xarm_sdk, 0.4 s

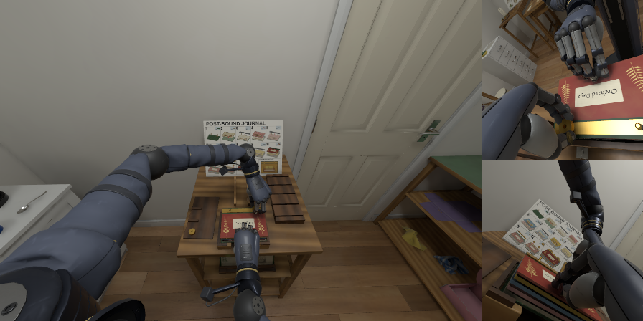R 398 121 77, 68 25 -69, 65 24 72, 0, tips 12 49 121, 22 49 125, 3 52 127, -13 46 121, -28 49 109. L 507 97 86, 0 -1 -100, 68 74 0, 14, tips 16 -31 124, 26 -58 125, 7 -63 125, -10 -43 56, -22 -42 51. Base. Camera 130 29 632, 74 25 -63, 32 -95 0
right.set_servo_cartesian([398.1, 121.1, 76.7, 133.6, -0.2, 110.3])
right.set_gripper_position(0)
right.move_thumb(12.4, 49.0, 121.5)
right.move_index(22.3, 49.3, 125.3)
right.move_middle(3.0, 52.4, 126.9)
right.move_ring(-12.7, 46.4, 121.0)
right.move_little(-27.8, 48.5, 109.4)
left.set_servo_cartesian([507.2, 96.5, 85.8, -179.8, 0.2, 137.5])
left.set_gripper_position(125)
left.move_thumb(16.2, -31.3, 123.7)
left.move_index(26.3, -58.2, 125.0)
left.move_middle(6.9, -62.6, 125.1)
left.move_ring(-10.1, -42.6, 56.0)
left.move_little(-21.7, -41.6, 51.1)
base.move(0.0, 0.0, 0.0)

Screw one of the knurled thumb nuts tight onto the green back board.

right.set_servo_cartesian([398.5, 120.5, 73.8, 134.0, -0.3, 110.3])
right.move_thumb(15.2, 48.3, 121.5)
right.move_index(21.0, 43.5, 123.7)
right.move_middle(3.9, 46.5, 123.9)
right.move_ring(-12.7, 46.1, 120.8)
left.set_servo_cartesian([509.2, 93.8, 86.7, -179.8, 0.3, 135.4])
left.set_gripper_position(0)
left.move_thumb(12.2, -68.3, 104.7)
left.move_index(20.3, -38.2, 116.0)
left.move_middle(5.9, -44.6, 116.1)
left.move_ring(-10.6, -42.2, 56.4)
left.move_little(-21.0, -40.8, 51.8)
